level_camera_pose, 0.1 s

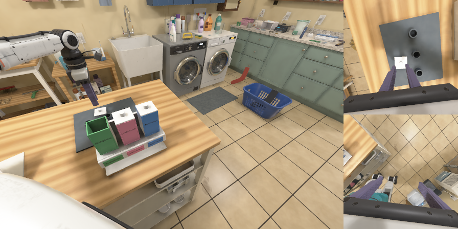R 348 145 84, 0 100 0, 92 0 -39, 128. L -365 383 505, 0 100 -1, 46 -1 -89, 33. Head 23 43. Camera 468, 0 68 73, 100 0 0
R587536271500600500592500461128 L409596376500600499546499411033 E500500

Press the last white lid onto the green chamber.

L409599376500600500546500411033
